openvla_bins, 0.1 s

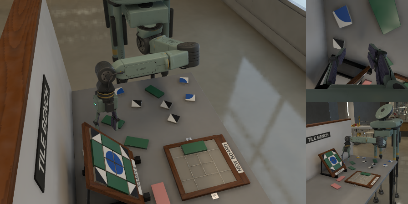R -195 104 1052, -8 87 49, 84 -21 51, 63. Base. Camera 885, 0 -73 -69

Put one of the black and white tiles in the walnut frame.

116 136 122 139 137 131 133 128 128 128
